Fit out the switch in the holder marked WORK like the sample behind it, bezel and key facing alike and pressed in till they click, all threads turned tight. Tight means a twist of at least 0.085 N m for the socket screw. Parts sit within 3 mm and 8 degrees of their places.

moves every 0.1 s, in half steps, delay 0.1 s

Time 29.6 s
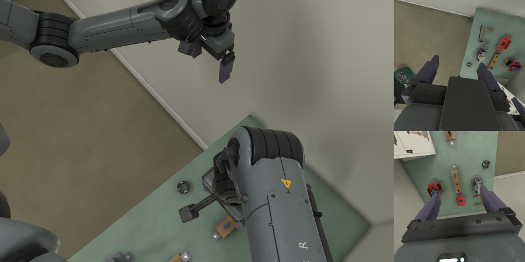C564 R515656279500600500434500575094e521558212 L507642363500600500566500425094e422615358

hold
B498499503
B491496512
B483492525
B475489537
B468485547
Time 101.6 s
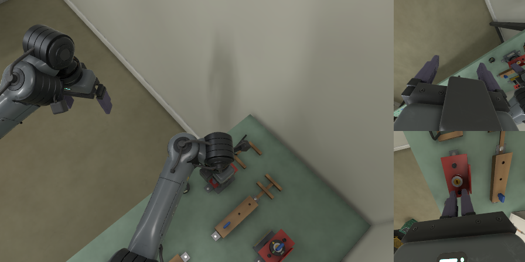C564 R512706309501600500573499432013e468647241 L429656341500600500599500485094e367630283

R500500500502390501500
R500500500502390501500
R500500500502390501500
R500500500502390501500
R500500500500390500500
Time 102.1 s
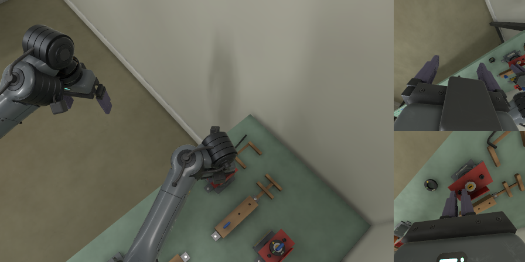C564 R512706309500600500595500532013e465649236 L429657341500600500599500485094e367630283

R500500500500388500500
R500500500500390500500
R500500500502390501500
R499500502502390501500
R499500502500390500500
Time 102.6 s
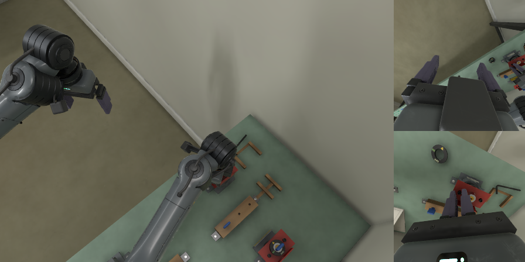C564 R512706309500600500518500598013e463649233 L429657341500600500599500485094e367630283

R500500500500390500500
R500500500500390500500
R500500500500390500500
R500500500500390500500
R500500500500390500500e505496519
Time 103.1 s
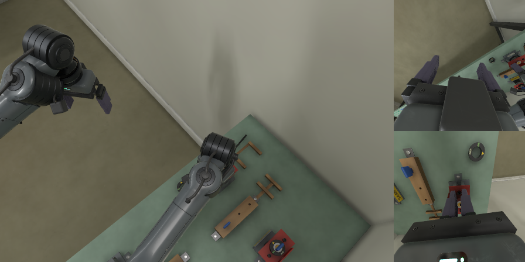C564 R511706309500600500422500563013e463649234 L429657341500600500599500485094e367630283

R500500500499390502500
R502500501499390502500
R500500500500388500500
R500500500500388500500
R500500500500390500500
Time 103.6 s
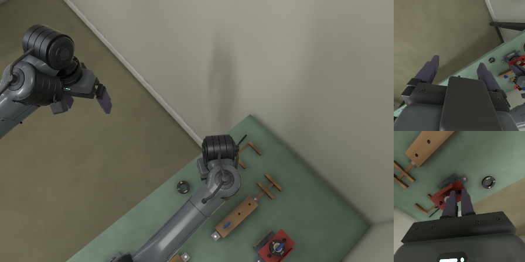C564 R511706309500600500408500462013e465648239 L429656341500600500599500485094e367630283

R500500500500390500500
R501500498500390500500e509494510
R500500500500390500500e503498503
R498500499498390499500e499500502
R500500500498390499500e500500500
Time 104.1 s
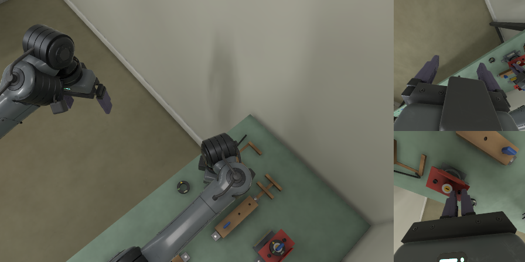C564 R512706309500600500489500401013e468647242 L429656341500600500599500485094e367630283

R501500503500390500500e500500500
R500500500500390500500e498500499
R500502500500392500500e501500498
R500512500500414500500
R501522498500440500486e526498484
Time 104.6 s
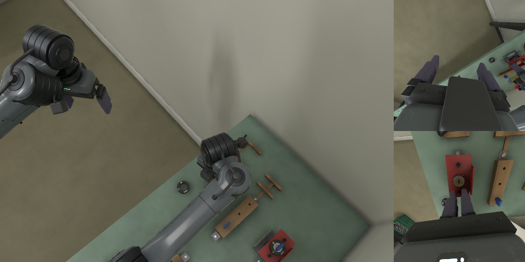C564 R511706309500600500581500441013e468647242 L429657341500600500599500485094e367630283

R501518498500468500500e515500484
Re503500493
hold
hold
hold
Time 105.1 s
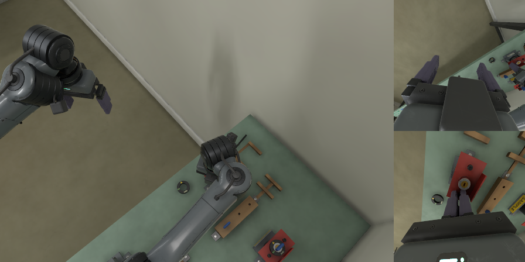C564 R512710309500600500594500466008e472647239 L429656341500600500599500485094e367630283

hold
hold
R499498502500548500500
R501498503500596500500
R499500502502612501500
R499500502502612501500
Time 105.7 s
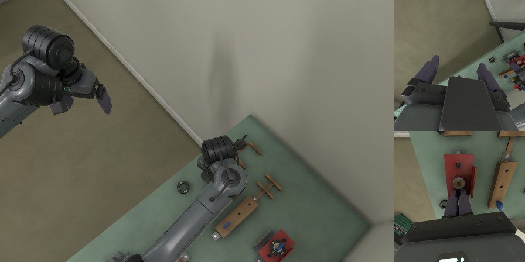C564 R512710309500600499569499428008e470648239 L428657341500600500599500485094e367630283

R499500502500612500500
R499498502500614500500
R500498500500614500500
R500498500500614500500
R500500500501612498500
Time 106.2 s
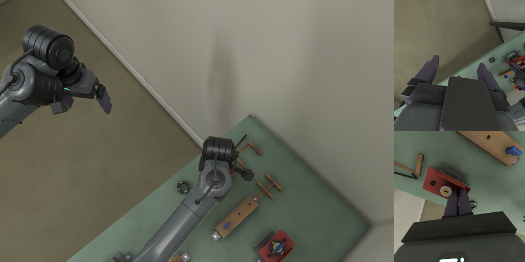C564 R512710309500600499469499405008e465649235 L429657341500600500599500485094e367630283

R500500500501612498500
R500498500502612501500
R500498500500612500500
R500500500500612500500
R500500500500610500500
